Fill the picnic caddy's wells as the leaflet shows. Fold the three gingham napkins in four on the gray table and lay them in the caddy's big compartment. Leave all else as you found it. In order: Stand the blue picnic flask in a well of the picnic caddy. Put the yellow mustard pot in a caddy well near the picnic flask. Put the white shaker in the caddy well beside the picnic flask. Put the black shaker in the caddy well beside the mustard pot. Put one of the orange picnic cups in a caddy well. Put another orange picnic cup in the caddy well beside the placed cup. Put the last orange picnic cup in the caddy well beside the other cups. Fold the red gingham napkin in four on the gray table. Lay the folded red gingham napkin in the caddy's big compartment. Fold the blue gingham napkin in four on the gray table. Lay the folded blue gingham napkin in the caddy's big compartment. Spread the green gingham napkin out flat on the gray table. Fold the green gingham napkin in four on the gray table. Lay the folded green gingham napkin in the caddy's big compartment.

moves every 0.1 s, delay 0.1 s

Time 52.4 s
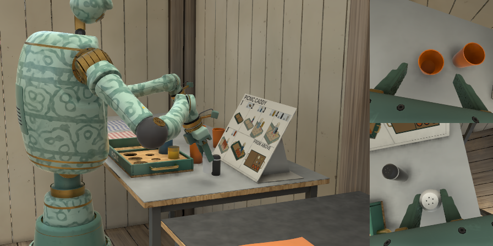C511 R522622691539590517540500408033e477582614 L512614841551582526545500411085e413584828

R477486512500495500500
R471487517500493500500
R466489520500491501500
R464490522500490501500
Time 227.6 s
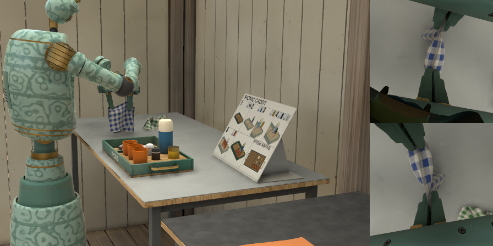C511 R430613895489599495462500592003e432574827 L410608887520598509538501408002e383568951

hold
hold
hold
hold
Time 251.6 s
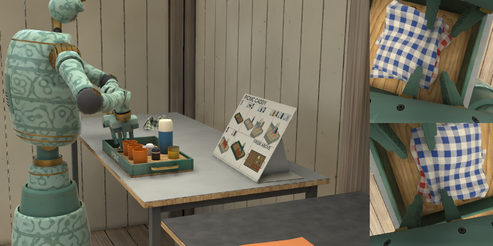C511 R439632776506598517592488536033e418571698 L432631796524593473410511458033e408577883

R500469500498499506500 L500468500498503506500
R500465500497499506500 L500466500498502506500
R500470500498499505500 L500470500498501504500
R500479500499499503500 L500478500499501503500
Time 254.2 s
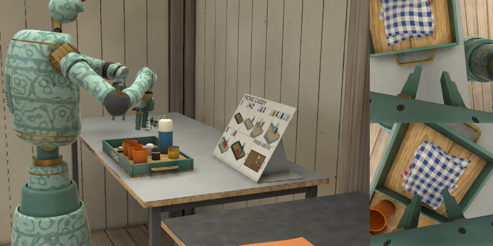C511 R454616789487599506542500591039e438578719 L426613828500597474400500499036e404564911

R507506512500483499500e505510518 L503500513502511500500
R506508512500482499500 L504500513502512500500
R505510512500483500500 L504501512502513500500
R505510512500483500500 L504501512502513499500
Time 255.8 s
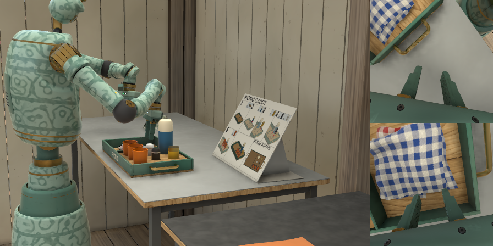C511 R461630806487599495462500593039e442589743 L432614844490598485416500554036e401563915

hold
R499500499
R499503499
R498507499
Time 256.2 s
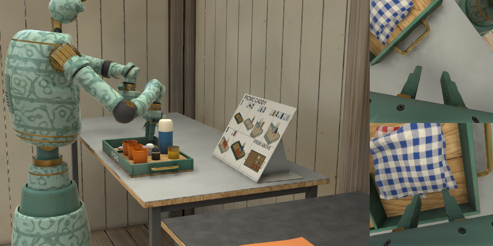C511 R461631806487599495462500593039e442589743 L432614844490598485416500554036e401563915

R496511500
R496513500500500500500
R496514500
R497513500
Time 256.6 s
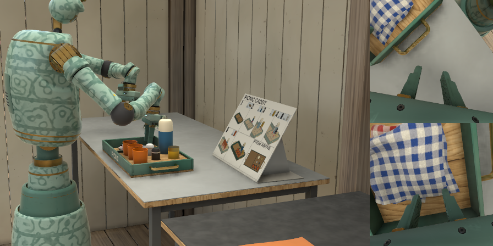C511 R460635805487599495462500593039e439592743 L432614844490598485416500554036e401563915

R497511499
R498508499
R499507500
R500506500
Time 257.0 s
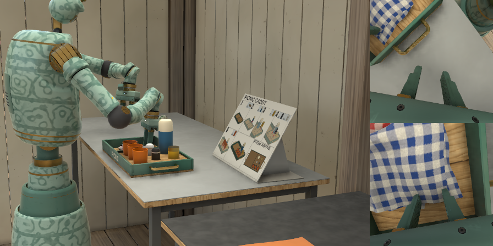C511 R459640805487599495462500593039e437595743 L432614844490598485416500554036e401563915

R500504500
R499503500
hold
hold
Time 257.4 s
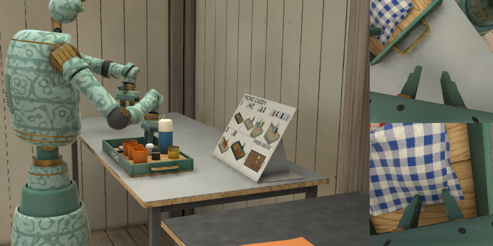C511 R459641805488599495462500593039e436595743 L431614844490598485416500554036e401563915

L500500500
hold
R499502500500500501494
hold
hold
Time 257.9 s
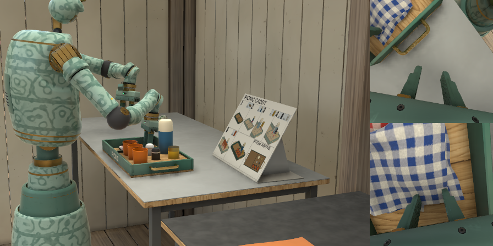C511 R459641805487599494462501593034e436595743 L431614844490598485416500554036e401563915

hold
R499502500501500500493
hold
hold
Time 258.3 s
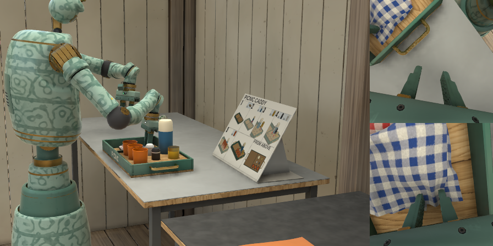C511 R459641805487599494462501593027e436595743 L431614844490598485416500554036e401563915

hold
R499502500500500501494
hold
hold
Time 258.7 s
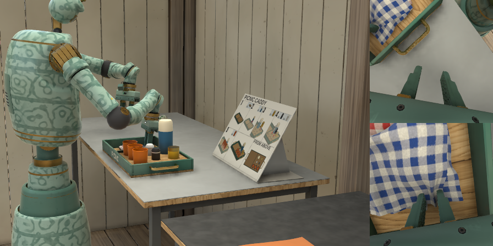C511 R459641805487599494462500593021e436595743 L431614844490598485416500554036e401563915

hold
R499502501501500500493
hold
hold
hold
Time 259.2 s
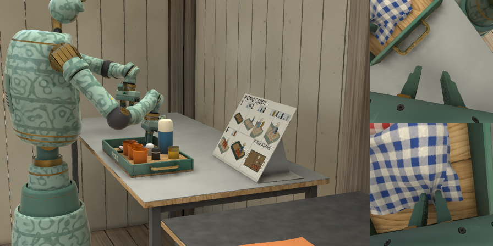C511 R459641805488599495462500593015e436595743 L431614844490598485416500554036e401563915

R498502500500500500496
hold
hold
hold
R499501500500500501496
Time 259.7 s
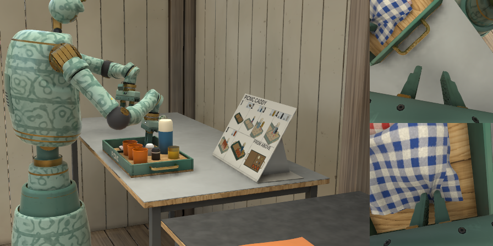C511 R459642805488599495462500593011e436595743 L431614844490598485416500554036e401563915

hold
R499502500500500500503
hold
R499501499500500500495
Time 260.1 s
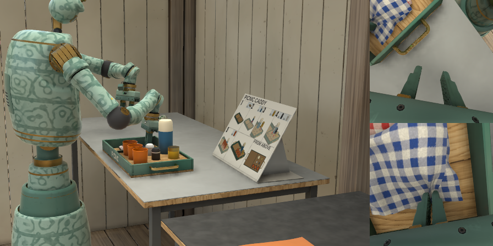C511 R459642805488599495462500593007e436595743 L431614844490598485416500554036e401563915

hold
hold
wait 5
R498498499500502500500 L500500499500501499500
R497493498500504500500
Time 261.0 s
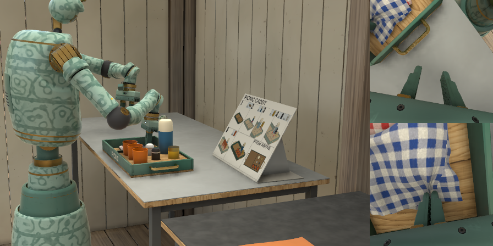C511 R459642805488599495462500593002e436595743 L431614844490598485416500554036e401563915

R497486497501507499500e502495494 L501500499501503499500
R496481497501511499500 L502500498501504499500
R495478497500514499500 L502500498500505499500
R495478496500515499500 L502501498500506499500
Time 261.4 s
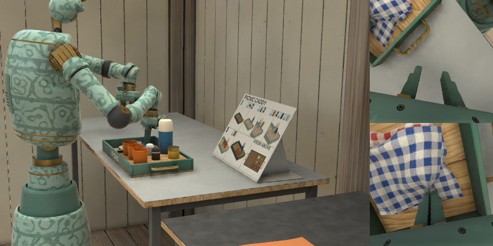C511 R458636804489599497472500596002e437593740 L432614844491599486418501557036e402563914

R494480495500514499500 L503501497500507499500
R494484495500514500500 L504501496500508498500
R495488495500514500500 L504501496500508498500
R495491495500514500500 L504501496500507499500
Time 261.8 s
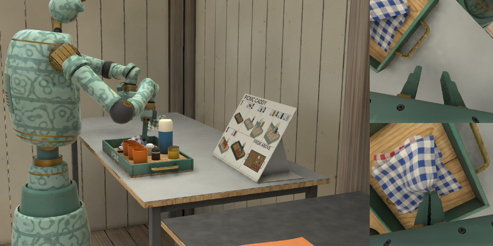C511 R456628803490599499493500600002e440587735 L434615842491599487424502565036e403563913

R495493494500514501500 L504501496500507499500
R494494493500515501500 L504501496500507499500
R494494493500516500500e497497490 L505501495500506499500
R494494493500516500500 L506501494499506499500
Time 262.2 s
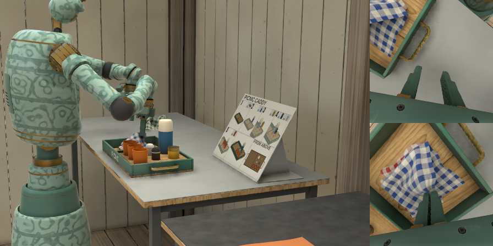C511 R454625800489599501515500599002e441584731 L436615841492599488432503573036e404564910

R494495492500516500500 L507502493499507499500
R495496492500515500500 L508502492499507499500
R494496492500515500500 L509502491499507500500
R495496491500516501500 L509502490499507500500
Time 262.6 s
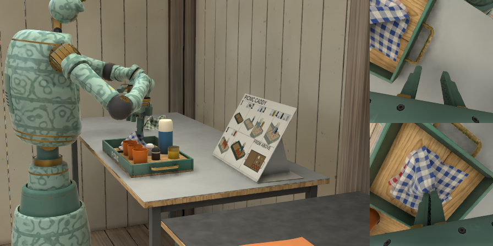C511 R451623797491599504538500593002e440582726 L439616838491599488440504580036e406565906

R495497491500516501500 L510502489499508499500
R495498492500515500500 L511502488499508499500
R496498492500514500500 L511503488499507500500
R496498491500514500500 L511503487499506500500
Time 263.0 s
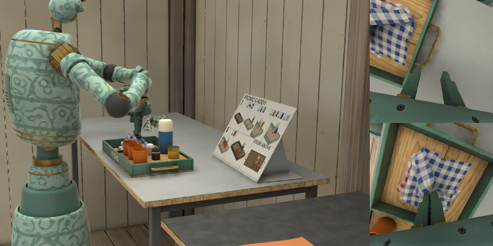C511 R449622793492599506558500581002e438579721 L443617833490599488449506586036e408566900

R496499490500514501500 L511503487499506499500
R497500490501514501500e491498487 L511504487500506499500
R498501490502515502500 L511504487500505500500
R497501488502515502500 L511504487499503500500
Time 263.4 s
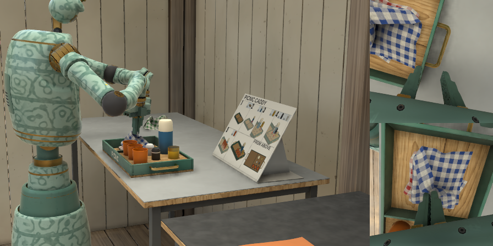C511 R448621789492599508574500567002e435577715 L448619828489599488457506590036e410567892

R497501488503515502500 L510504488499502499500
R498501489504514502500 L508505488500502499500
R498501490504512502500 L508506487
R499500491503510502500 L509509486
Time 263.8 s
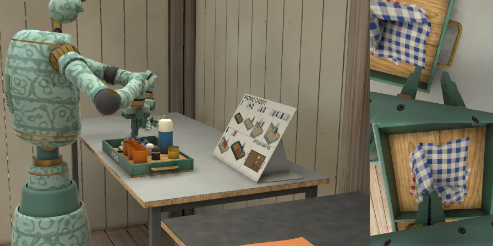C511 R447622784492598515588500548002e429573706 L453621822488599488462507592036e412568882

R499500494502508501500 L509512486
R499500496501505500500 L508513485
R499500498501503500500 L508513486
L507513488
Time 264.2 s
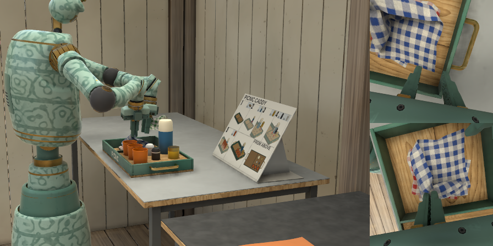C511 R447622781492598519592500538002e427571703 L457627816488599488461506592036e412569872

L505510491
L504506494
L502503497
hold
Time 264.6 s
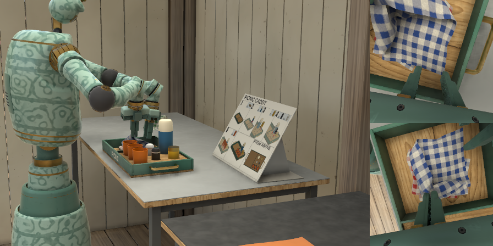C511 R447622781492598519593500538002e427570703 L459630812488599488462506592036e412570867

hold
hold
hold
L499502499501500499500
L499506499502500498500
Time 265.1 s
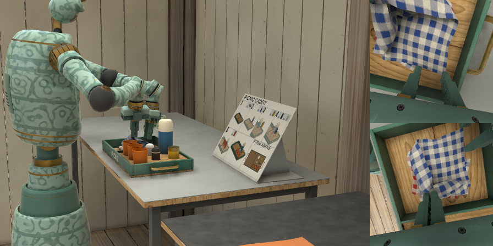C511 R447622781492598519593500538002e427571703 L459631812488599488461507592036e411570866

L498510500504500497500
L497512500505500496500
L497512500504500497500
L498512500503500498500
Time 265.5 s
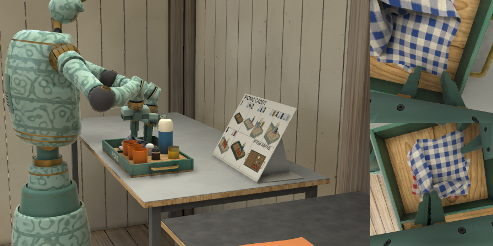C511 R447622781492598519593500538002e427571703 L459635812492599493462503592036e411571865

L498511500
L498509500
L499507500
L499506500
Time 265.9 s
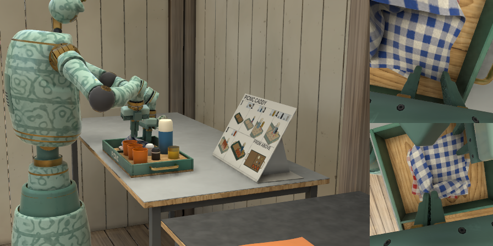C511 R447622781492598519593500538002e427571703 L458640812494600496462501592036e410573864

L499505500
L499503500
hold
hold
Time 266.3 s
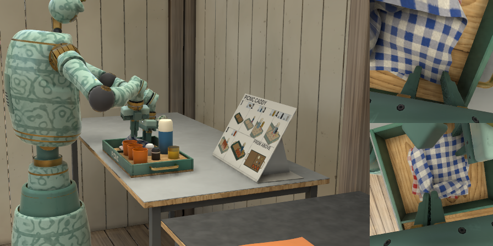C511 R447622781492598519593500538002e427570703 L458641812494600495462502592036e409574863

hold
L500502500500500499495
L500502499499500499490
L500502499
hold
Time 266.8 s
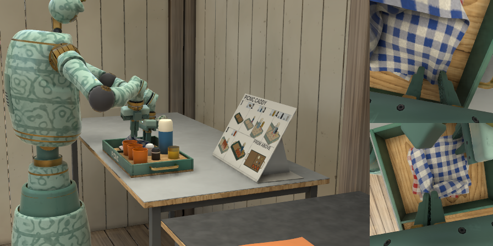C511 R447622781492598519593500538002e427571703 L458641811495600494462503592026e409574864

hold
L500502499500500500494
hold
hold
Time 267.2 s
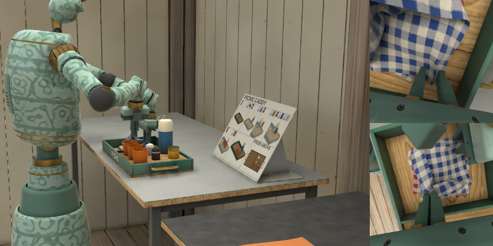C511 R447622781492598519593500538002e427571703 L458641811495600494462504592021e409574864

L499502500500500500495
L500502499
hold
L500502499500500500494
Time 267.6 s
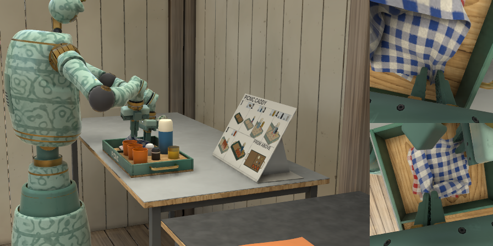C511 R447622781492598519593500538002e427571703 L458641811495600494462504592016e409574863

hold
hold
L499502500501500500497
L500502499
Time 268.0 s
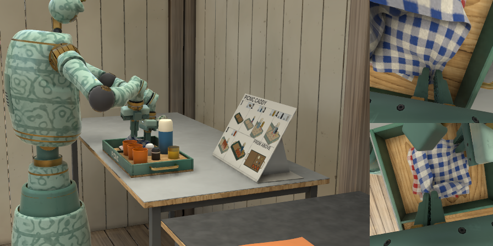C511 R447622781492598519593500538002e427571703 L458641810495600494462504592006e409574863

hold
hold
hold
hold
L499502499
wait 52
R500499500 L499500500500499501500
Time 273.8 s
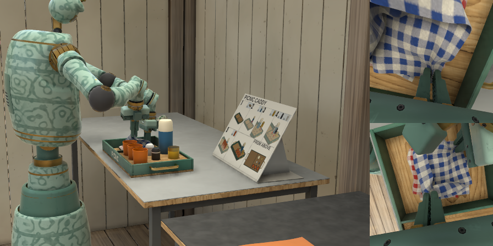C511 R447622781492598519593500538002e427571703 L459641810495600495462503593006e409574862

R500498500 L499497500
R501496499 L499494500499499501495
R501495499 L499490501
R501494500 L498487502500498500500
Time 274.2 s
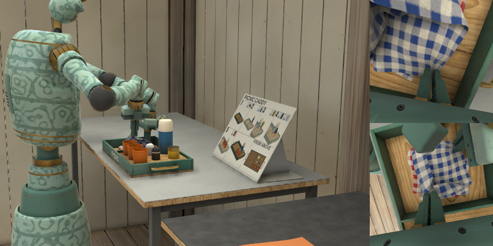C511 R447621781492598519593500538002e427570703 L458639810494600494461503592005e409573862

R501493500 L498486502500497501500
R501492500 L497486504499495502500
R502490499 L495485505499493502500
R503488499 L493483507499489502500
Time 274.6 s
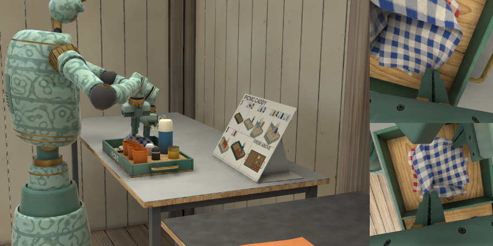C511 R448618781492598519593500538002e428569703 L457634811493599493456504590002e411572866

R504487499 L492481508499487502500
R504487499 L492481509499486502500
R504488499 L492484509499487502500
R503491499 L493487507499489502500
